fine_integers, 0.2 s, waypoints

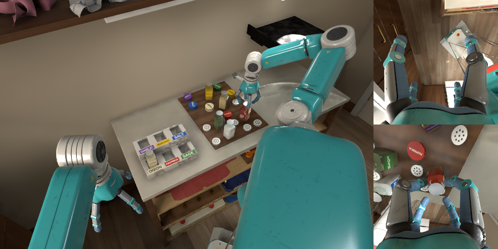R 222 -569 882, -1 1 -100, -95 -32 0, 46, tips 0 -30 123, 30 0 123, 0 30 123, -30 0 123. L 444 126 1088, 0 0 -100, 0 -100 0, 126, tips 0 73 123, 73 0 123, 0 -73 123, -73 0 123. Base. Camera 153 285 1659, 28 -60 -75, -93 -36 -5
22243,-56898,88244,-25553,18250,129,4596,0,-2976,12286,3005,0,12286,0,2960,12262,-2954,0,12266,44444,12602,108826,31410,5,-43,12610,0,7273,12312,7279,0,12309,0,-7277,12310,-7281,0,12308,0,0,0

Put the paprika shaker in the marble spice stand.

22146,-57032,86602,-25528,18265,117,4568,0,-2919,12285,3016,0,12281,0,2952,12257,-2965,0,12260,44454,12611,108820,31409,5,-35,12610,0,7272,12312,7279,0,12309,0,-7277,12309,-7280,0,12308,9,0,0
